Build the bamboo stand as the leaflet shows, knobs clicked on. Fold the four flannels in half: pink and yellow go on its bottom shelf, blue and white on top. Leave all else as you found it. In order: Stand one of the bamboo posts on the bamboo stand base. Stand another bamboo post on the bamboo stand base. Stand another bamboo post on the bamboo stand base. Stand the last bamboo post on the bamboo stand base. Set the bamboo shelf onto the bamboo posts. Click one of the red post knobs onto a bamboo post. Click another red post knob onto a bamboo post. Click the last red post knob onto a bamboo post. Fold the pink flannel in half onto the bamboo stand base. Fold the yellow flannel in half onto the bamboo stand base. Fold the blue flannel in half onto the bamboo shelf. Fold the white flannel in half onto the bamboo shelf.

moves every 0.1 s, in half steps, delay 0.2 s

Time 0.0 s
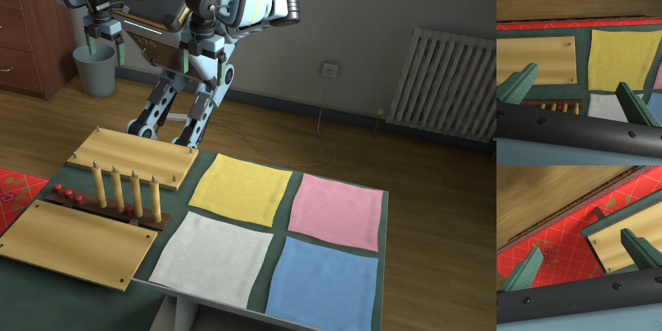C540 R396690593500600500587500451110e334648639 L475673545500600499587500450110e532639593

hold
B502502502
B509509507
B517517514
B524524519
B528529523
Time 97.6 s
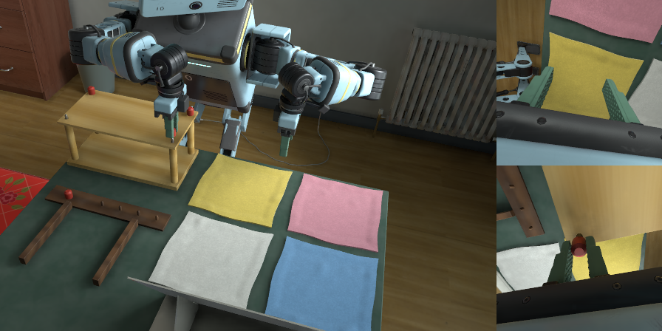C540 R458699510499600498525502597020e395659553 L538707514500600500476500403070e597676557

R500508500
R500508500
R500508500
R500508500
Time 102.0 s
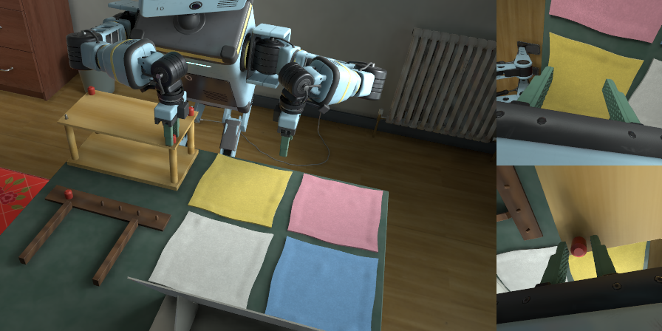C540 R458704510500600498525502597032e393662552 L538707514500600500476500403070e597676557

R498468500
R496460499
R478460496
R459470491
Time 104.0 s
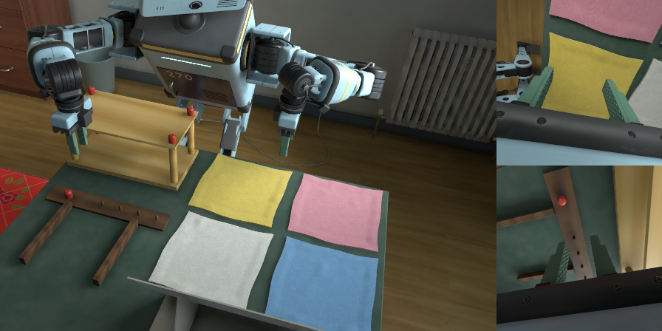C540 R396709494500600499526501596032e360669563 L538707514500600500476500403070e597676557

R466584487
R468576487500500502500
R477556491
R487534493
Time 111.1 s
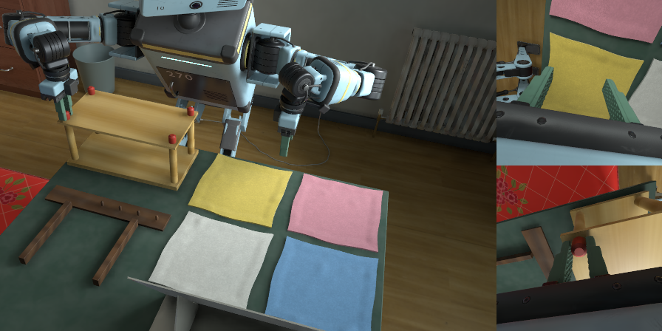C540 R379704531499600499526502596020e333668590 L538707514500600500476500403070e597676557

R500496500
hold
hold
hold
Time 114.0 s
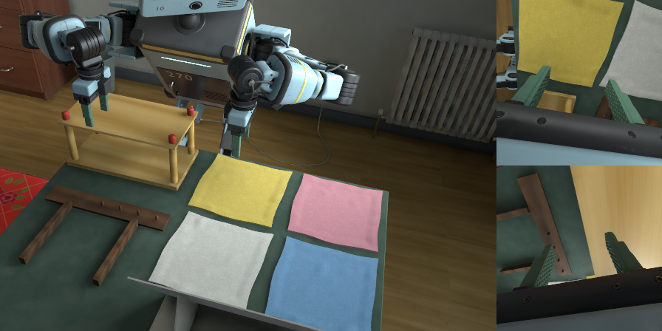C540 R411692513499600500525500597076e362657565 L501696497500600501475501403082e564663529

R569500461e574494467 L432486472
R563500464 L442488476498502500503
R546498475 L457492483
R528500485 L474496488
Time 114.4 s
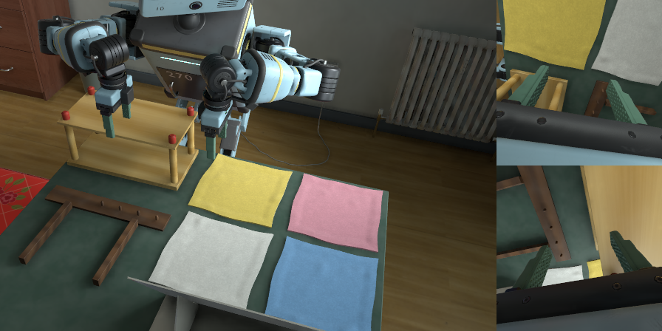C540 R427692504499600500526500597083e378656558 L486693490500600501475501403085e549659524

R512500492 L487496495
R505500497498500498503 L496498499
R500500500 L500500500
R498500502500500500500
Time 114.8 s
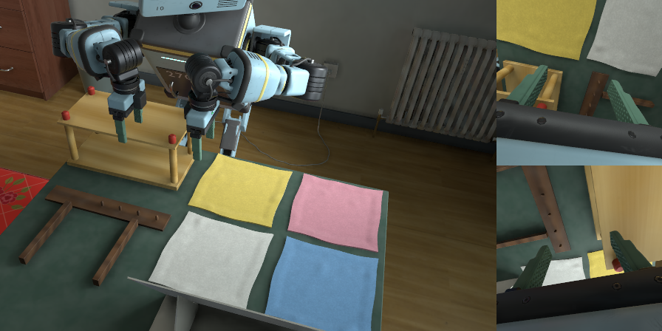C540 R433692501500600500526500597083e382657556 L481692488501600500474500403085e545658523

hold
R500500500
hold
hold
hold
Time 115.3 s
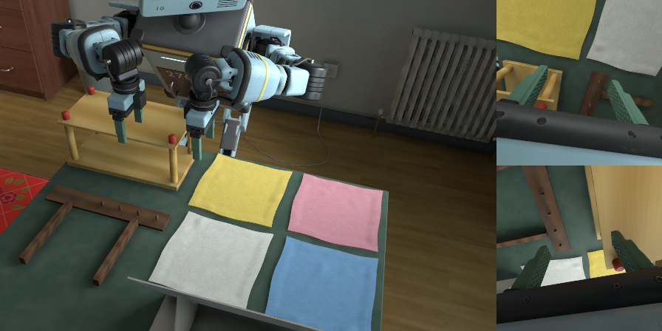C540 R433692501500600500526500597086e382657556 L481692488500600500474500403085e545658523

B500501500
B499504500
B498507500
B497510500
B497513500
B496516500
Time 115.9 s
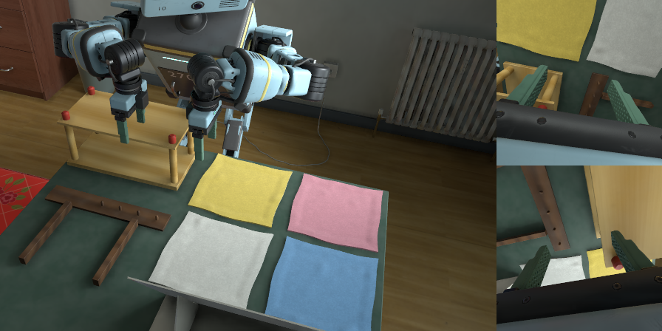C540 R435692501500600500526500597086e385657556 L484692488500600500474500403085e548658523

B496518500
B495521499
B494523499
B494525500
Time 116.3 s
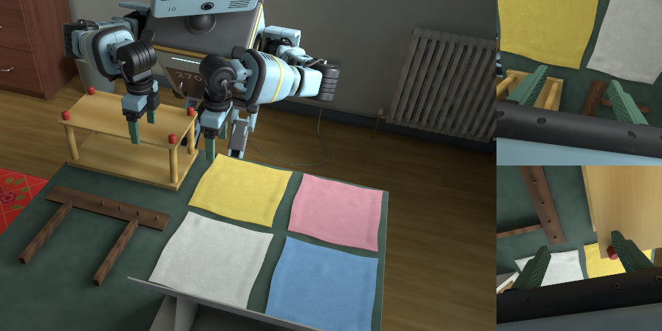C540 R443692501500600500526500597086e393657556 L491692488500600500474500403085e556658523

B494527500
B493530500
B492532500
B492533500
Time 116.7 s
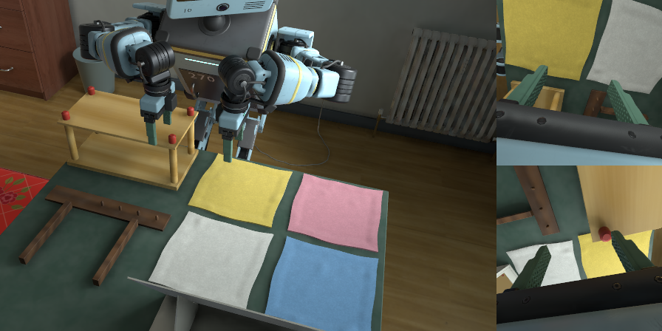C540 R455692500500600500526500597086e405657556 L503692488501600500474500403085e568658522

B491535499
B491536499
B491537499
B491538500
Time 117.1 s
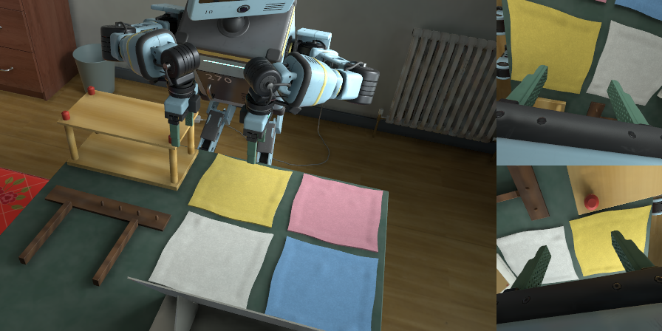C540 R470692500500600500526500597086e420657556 L519692487500600500474500403085e584658522

B491539500
B491539500
B490539499
B490540499
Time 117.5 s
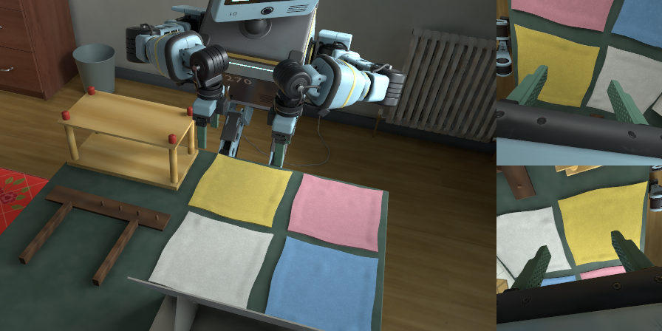C540 R490692500500600500526500597086e438657555 L538692487500600500474500403085e601658522

B490540499
B491539500
B491538500
B491537500
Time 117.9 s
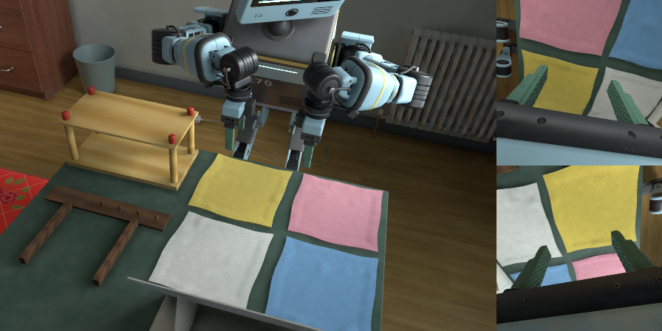C540 R506692500500600500526500597086e455657555 L554692487500600500474500404085e618658521

B491537499
B491536499
B491534500
B492532500
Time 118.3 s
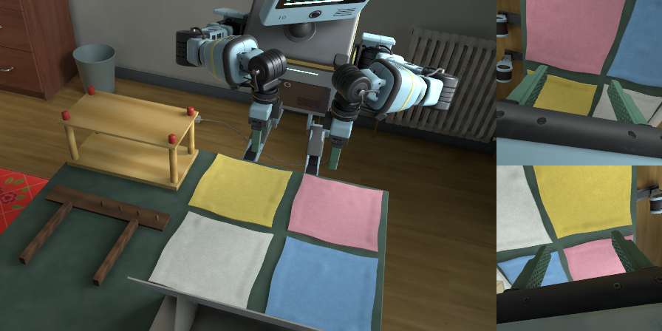C540 R522692499500600500526500596086e472657555 L570692486500600500474500404085e635658520

B493531500
B493529499
B493527500
B494524500
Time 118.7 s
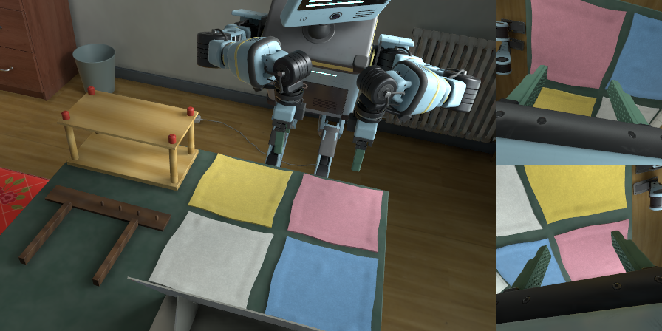C540 R536692499500600500526500596086e486657555 L584692486500600500473500404085e649658520

B495522500
B495520499
B496517499
B497514500
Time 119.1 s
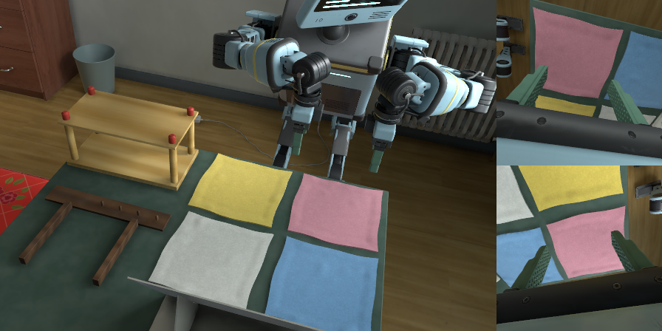C540 R546692499500600500526500596086e496657555 L594692485500600500473500404085e659658520

B497511500
B498509500
B499506500
hold
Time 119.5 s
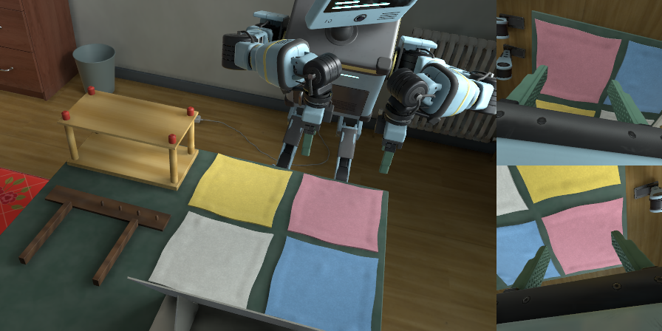C540 R551692499500600500526500596086e501657554 L600692485500600500473500404085e664658520

hold
hold
hold
hold
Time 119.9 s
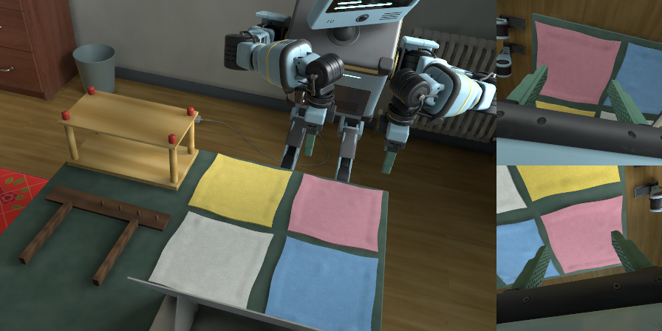C540 R551692499500600500527500596086e502657554 L600692485500600500473500404085e665658519

R502512500 L500512500
R502526500 L500526500
R502548498 L504548499
R504568499 L506566499
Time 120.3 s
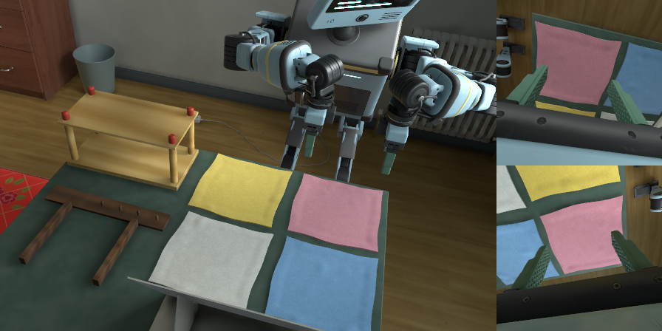C540 R552694499500600500527500596086e501658554 L600694485500600500473500404085e665660519

R506582499 L506582499
R506588499e489540496 L504588499500498502500e517536497
R506590499e491538496 L504590499
R506590501498498500500 L506588501
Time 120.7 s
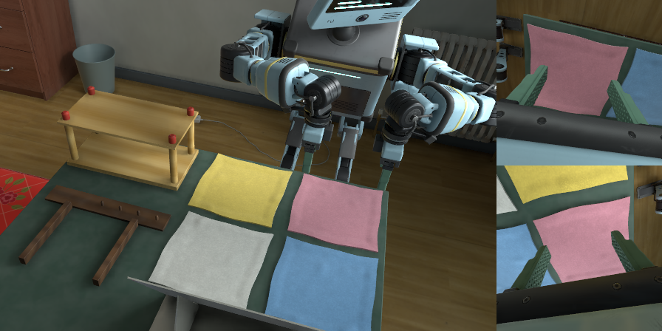C540 R553711498500600500526500596086e499667552 L601711485500600500474500403085e669668518

R506590501 L506590501
R506586499 L504586499
R506578499 L504578499e504534499
R504568499500500502500 L504568501e506524501
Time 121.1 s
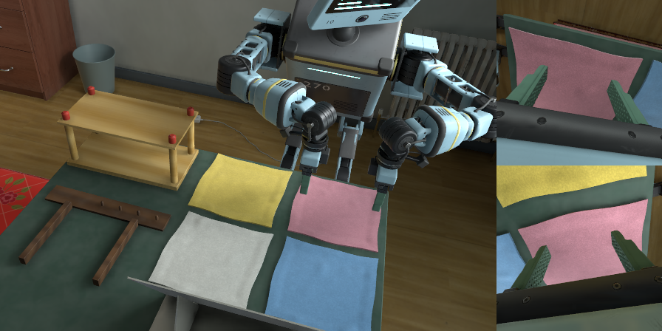C540 R554731498500600499526501597086e497677551 L602730485500600500475500403085e671677518

R502552500 L502552500500498502500
R502540500 L500538500
R500526500 L500526500500500500500
R498516500 L500516502
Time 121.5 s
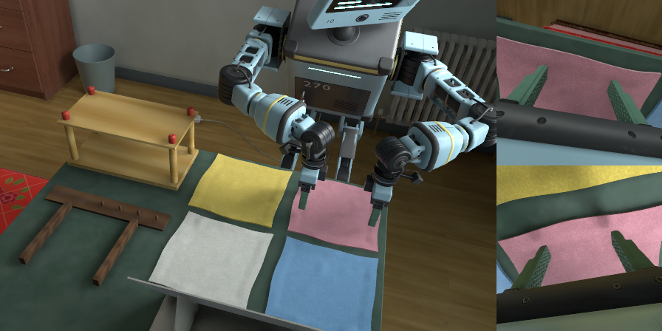C540 R555743498499600499526501597086e498683551 L602742485499600500475500403085e672682518

hold
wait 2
R500502500 L500502498
R500504500 L500504498
R500506500 L500506500
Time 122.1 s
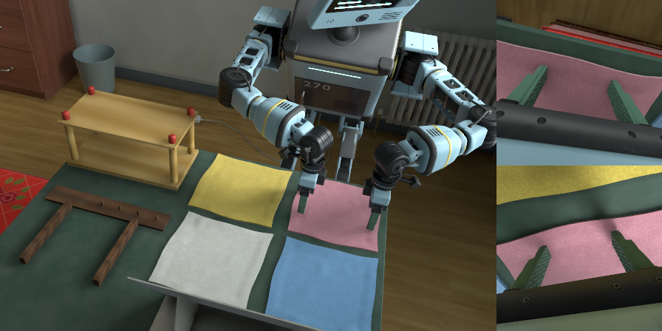C540 R555745498499600499526501597086e498684551 L602745485499600500475500403085e672683518

R500506500 L500506500
R502508500500500500497 L500508500
R500508500500500500496
R500508500500500500492 L500506500500500500490
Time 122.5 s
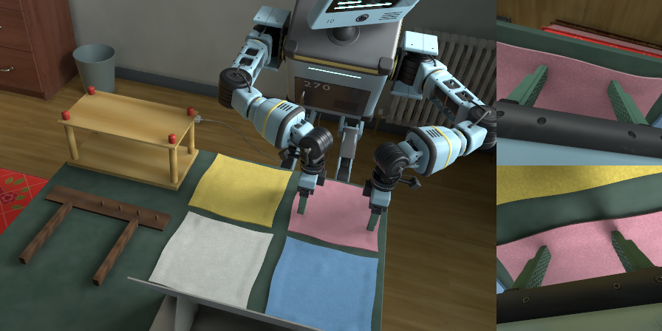C540 R555746498499600499526501597086e498685551 L602745485499600500475500403085e672684518

L500506500502500500490
hold
L500508500
R500506498500500500490 L500508500500500500492
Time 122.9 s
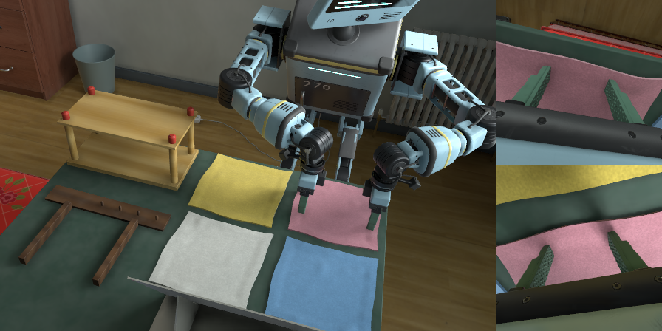C540 R555746499499600499526501597077e498685551 L602745485499600500475500403076e672684518

R500506498500500500490
L502506500
R500502498 L500502498
hold
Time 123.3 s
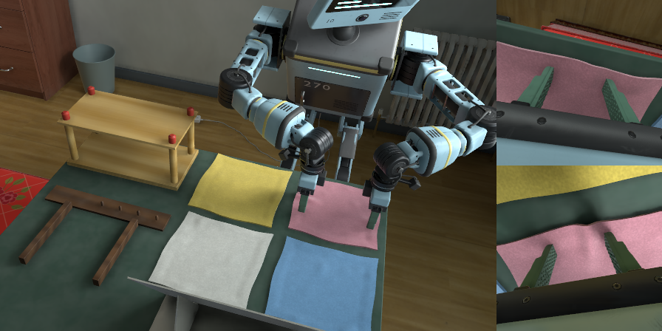C540 R555746498499600499526501597068e499685551 L602745485499600500475500403069e672684518

hold
R500502500500500500503 L500502500
hold
hold
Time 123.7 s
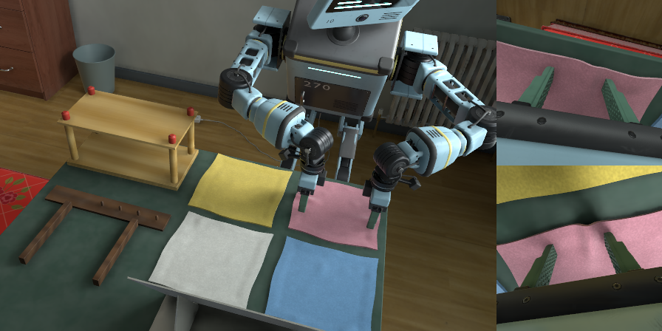C540 R555746498499600499526501597069e499685551 L602745485499600500475500403068e672684518

R500502500500500500497
R500504500 L500504498
R500506500 L500506498
hold
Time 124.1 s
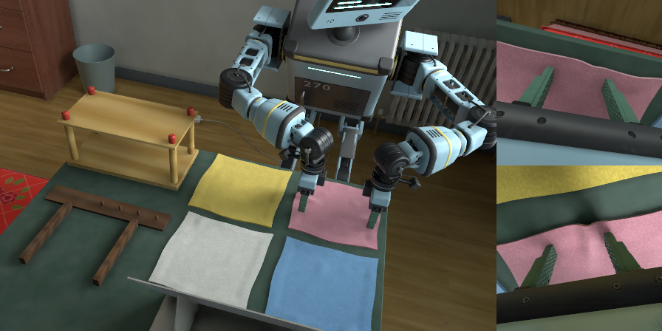C540 R555746498499600499526501597068e499685551 L602745485499600500475500403068e672684518

R500506500 L500506500
R500508500
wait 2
R500508500500500500490 L500508498500500500490
L500508500500500500490
L500506500500500500490
R498506498500500500497
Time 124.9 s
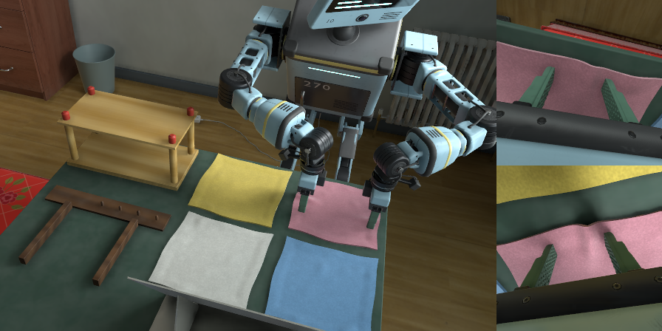C540 R555746499500600499525501597060e499685551 L602745485499600500475499403060e672684518

L500508498500500500497
R498508498
R498508498500500500490 L500506498500500500490
R498508498500500500490 L500508498500500500490
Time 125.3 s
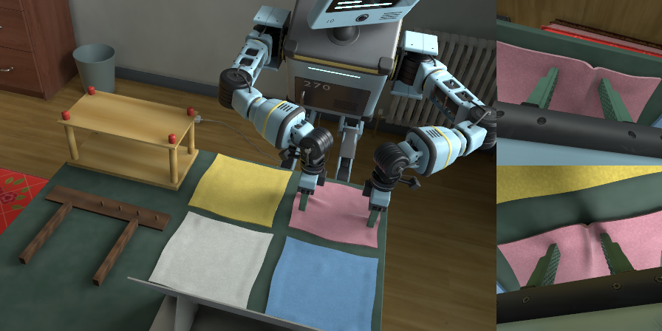C540 R555746498500600499525501597052e499685551 L602745485499600499475499403050e672684518

R498508500500500500495 L500508500500500500496
hold
hold
hold
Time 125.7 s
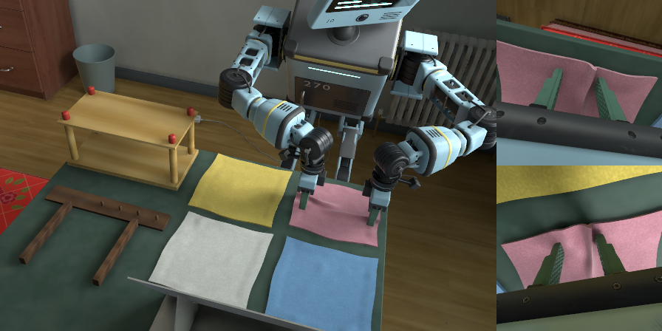C540 R555746499500600499525501597046e498685551 L602745485499600499475499403046e672684518

R498506498500500500490 L500506498502500500490
R498508498500500500490 L500506498502500500490
R498508498500500502496 L500508498500500500497
hold
hold
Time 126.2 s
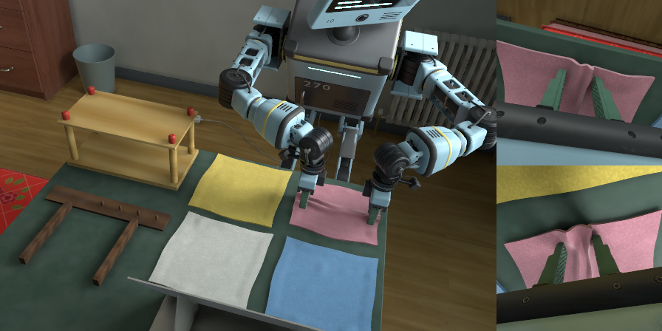C540 R555746498500600499525501597037e499685551 L602745485499600500475500403037e672684518

hold
R498508500500500500490 L502508500500500498490
R498506500500500500490 L502508500500500498490
R498508498500500500495 L500508498500500500495
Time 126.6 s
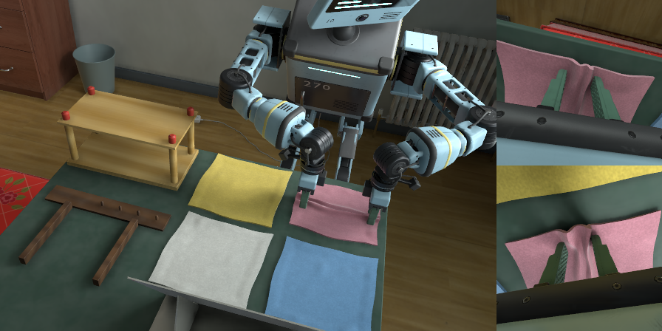C540 R555746499499600499525501597027e499685551 L602745485499600500475499403027e672684518

hold
R498506498500500500490 L502506500500500500490
R498508498500500500490 L502508500500500500490
R498508500500500500494 L500508498502500500496
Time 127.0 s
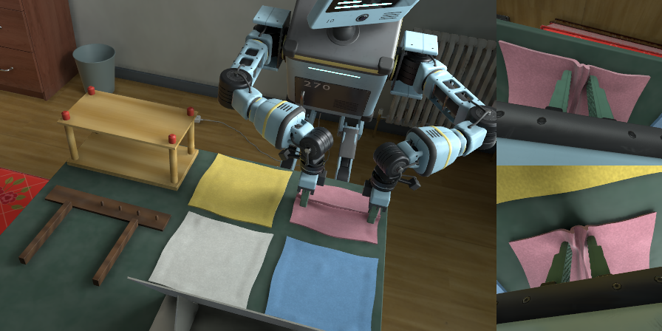C540 R555746498500600499525501597017e499685551 L602745485499600499475499403015e672684518

hold
R498508498502500500493 L502508498500500498494
R498508498502502500493 L502508500500500498494
R498506500500502500495
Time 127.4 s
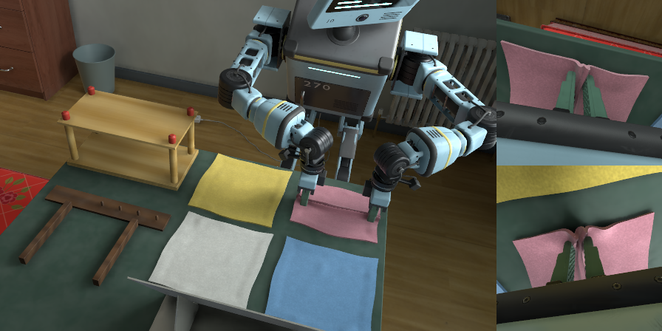C540 R555746498500600500525501597010e499685551 L602745485499600500475499403009e672684518

R498508500500500500495
hold
hold
hold
R498506500
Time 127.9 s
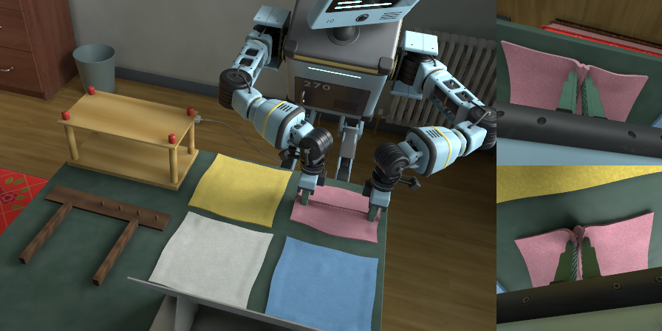C540 R555746498500600500525500597009e499685551 L602745485499600500475499403009e672684518

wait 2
R500500498500500500500 L500500498500500500500
hold
L500502500
R498502500
hold
R498502500500500500515 L500502500500500500515
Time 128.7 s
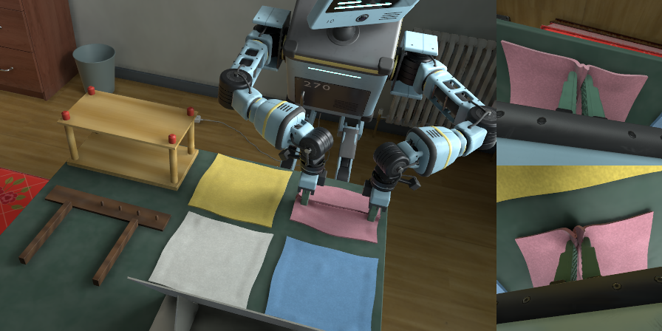C540 R555746498500600500525500597009e499685551 L602745485499600500475499403008e672684518

hold
hold
hold
R500502500500500500515 L500502500500500500515
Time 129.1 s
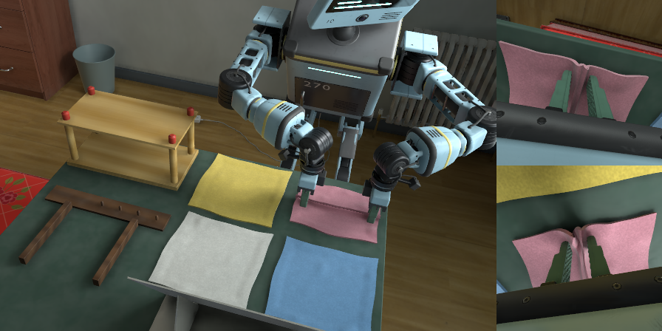C540 R555746498500600500525500597023e498685551 L602745485499600500475499403023e672684518

hold
hold
hold
R500502500500500500516 L500502498500500500516
hold
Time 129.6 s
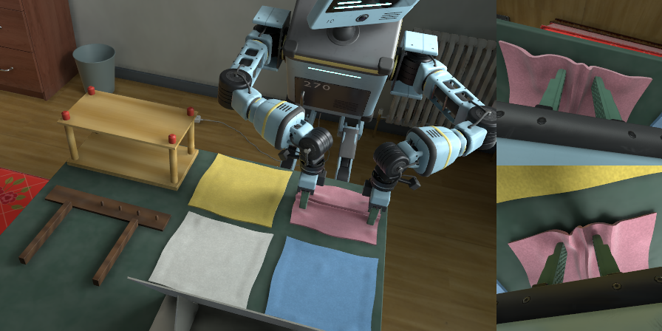C540 R555746498500600499525500597038e498685551 L602745485499600499475499403037e672684518

L500502500
hold
R500502500500500500515 L500502500500500500515
hold
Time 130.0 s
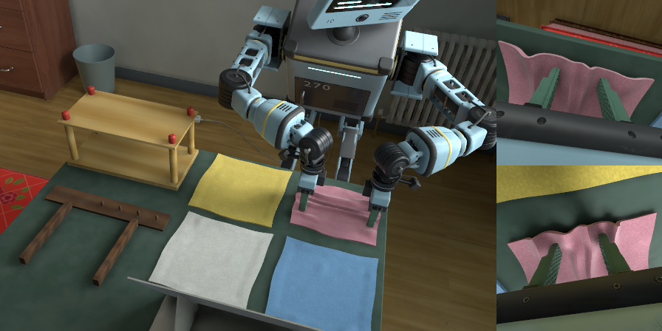C540 R555746498500600499525500597053e498685551 L602745484499600499475499403053e672684518

hold
hold
R500502500500500500516 L500502500500500500516
hold
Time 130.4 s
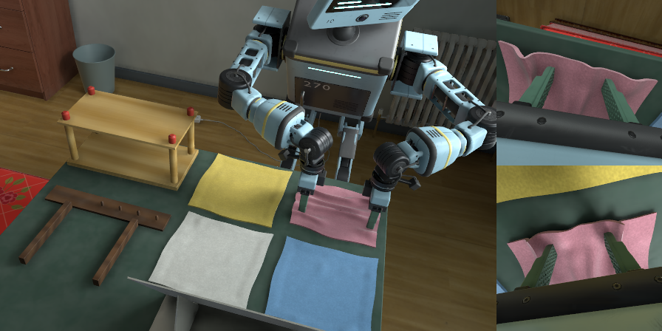C540 R555746498500600499525501597068e498685551 L602745484499600499475499403067e672684518

hold
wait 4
R500502500500502502493 L502502500500500500492
R500500502 L502500500
R500496502500500500490 L502498502500500498490
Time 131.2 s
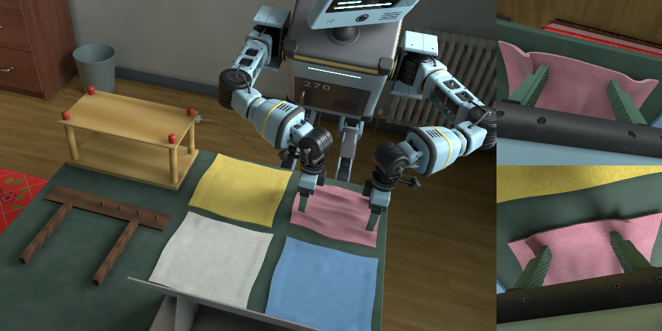C540 R555746498500600499525501597083e498685551 L602745484499600499475499403082e672684518

R500496502500500500490 L502498502502500498490
R500498502500500502490 L502500502502500498490
R500502502500500502490 L502502502500500500490
R500504502500502500490 L502504502500500500494
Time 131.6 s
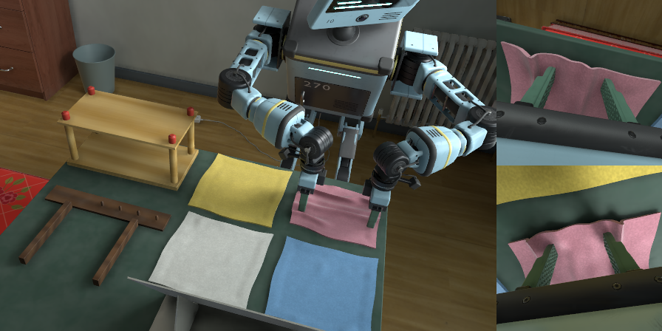C540 R555745499499600499526501597060e498685551 L602745485499600501475500403059e672684518

R500506502 L502504502
L500506500
R500504500
hold
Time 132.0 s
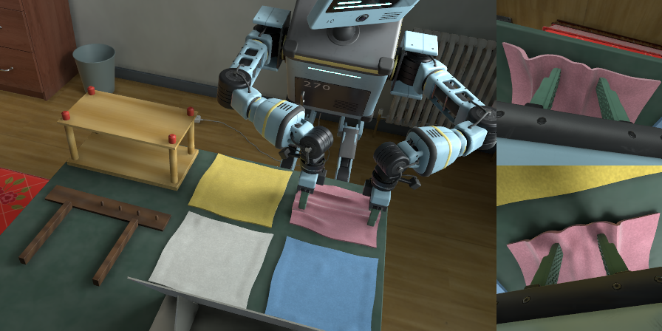C540 R555746499499600499527501596050e498685551 L603745485500600500475500403051e672684518

hold
R500504500502500500503
R500506500 L500506500
hold
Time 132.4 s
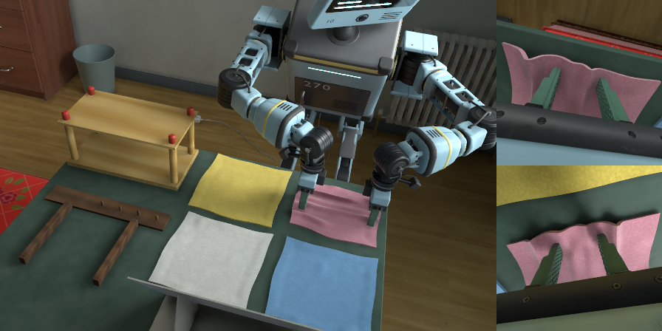C540 R555746499499600499527501596053e498685551 L603745485500600500475500403051e672684518

R500506500
R500508500500498500490 L500508500500500500490
R500506500500498500490 L500508500500500500490
R498506500500500500492 L500506500500500500490
L500506500502500498496
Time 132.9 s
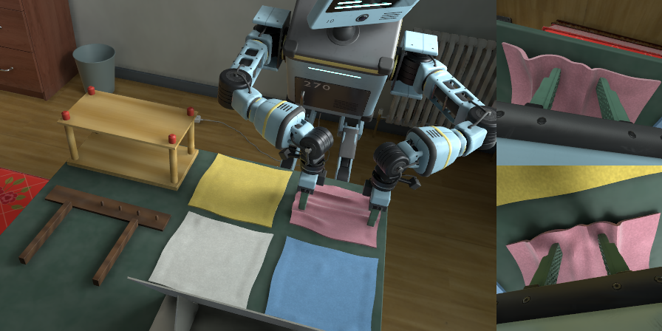C540 R555746499499600500526501597044e498685551 L603745485499600500475500403045e672684518

R498508498 L502508500
hold
R498508498500500500490 L502506500500500500490
R498508498500500502490 L500508500500500500490
